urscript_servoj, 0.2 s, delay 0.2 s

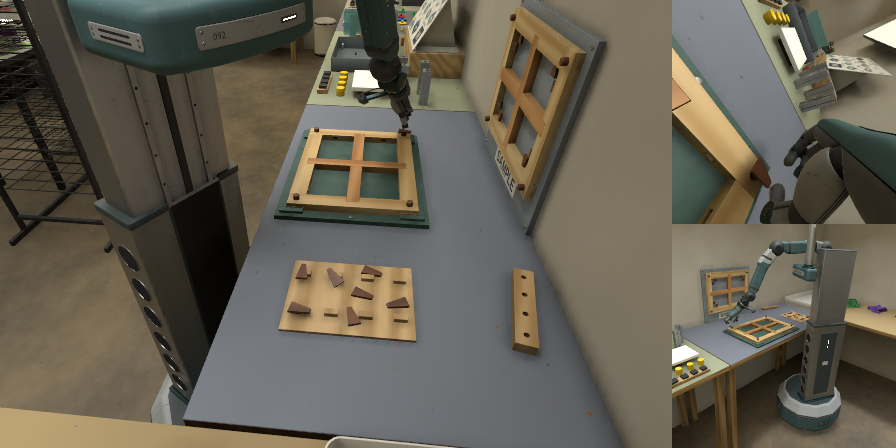R joints -85 85 72 -21 -36, 119 644 867, 37 17 -91, -40 92 1, 16, tips 17 25 106, 17 69 108, 6 43 74. Torso joints 900. Base. Camera 586 -389 1366, -45 65 -62, 82 58 1
servoj([-1.4910, 1.4838, 1.2623, -0.3637, -0.6330])
rq_move(214)
set_thumb([0.017, 0.025, 0.106])
set_index([0.017, 0.069, 0.108])
set_middle([0.006, 0.043, 0.074])
set_torso([0.900])
set_base([0.000, 0.000, 0.0000])

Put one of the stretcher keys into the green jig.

servoj([-1.4922, 1.4780, 1.2674, -0.3612, -0.6320])
rq_move(181)
set_thumb([0.017, 0.013, 0.119])
set_index([0.015, 0.084, 0.122])
set_base([0.000, 0.000, -0.0005])
